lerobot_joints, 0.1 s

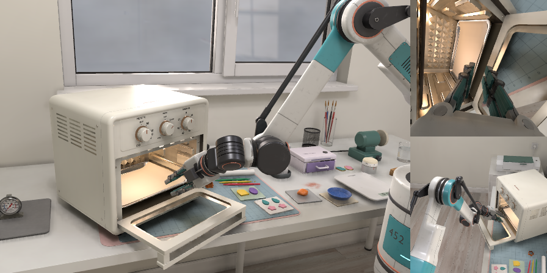R joints 13 52 150 -45 61 -32, 718 -320 137, 33 -71 -62, -35 51 -78, 26. Torso joints 105. Camera 1011 652 614, -34 -89 -30, -94 35 4
{"j1.pos": 13.2, "j2.pos": 51.9, "j3.pos": 150.5, "j4.pos": -44.9, "j5.pos": 60.6, "j6.pos": -31.7, "grip.pos": 22, "t1.pos": 105.4}

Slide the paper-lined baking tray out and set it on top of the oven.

{"j1.pos": 14.6, "j2.pos": 53.0, "j3.pos": 149.7, "j4.pos": -42.4, "j5.pos": 59.5, "j6.pos": -30.3, "grip.pos": 20, "t1.pos": 105.4}
